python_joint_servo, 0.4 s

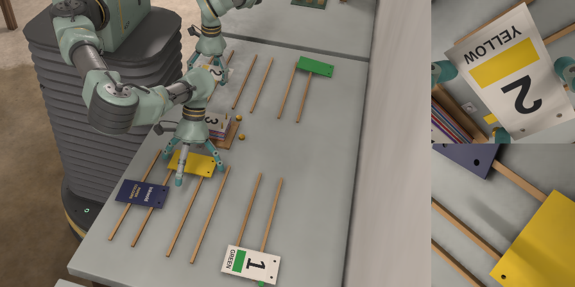R joints 92 51 -112 125 -147 115 125, 396 -330 33, 2 -38 -92, -3 92 -38, 142, tips 0 -80 147, 81 46 141, -81 46 141. L joints 77 19 -79 128 -143 130 151, 340 37 91, 0 1 -100, -1 100 1, 99, tips 0 61 146, 48 -28 146, -48 -28 147. Torso joints 273. Base. Camera 717 -1149 968, -21 69 -69, 95 30 2
right.servo_j([1.597, 0.896, -1.955, 2.175, -2.562, 2.010, 2.187])
right.gripper.move(0.142)
right.move_thumb(0.000, -0.080, 0.147)
right.move_index(0.081, 0.046, 0.141)
right.move_middle(-0.081, 0.046, 0.141)
left.servo_j([1.337, 0.325, -1.381, 2.229, -2.497, 2.261, 2.635])
left.gripper.move(0.099)
left.move_thumb(0.000, 0.061, 0.146)
left.move_index(0.048, -0.028, 0.146)
left.move_middle(-0.048, -0.028, 0.147)
torso.move(0.273)
base.move(0.000, 0.000, 0.000)

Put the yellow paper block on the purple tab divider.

right.servo_j([1.607, 0.906, -1.923, 2.186, -2.528, 2.004, 2.182])
right.move_index(0.079, 0.045, 0.142)
right.move_middle(-0.079, 0.045, 0.143)
left.gripper.move(0.097)
left.move_thumb(0.000, 0.059, 0.146)
left.move_index(0.048, -0.027, 0.147)
left.move_middle(-0.048, -0.027, 0.147)
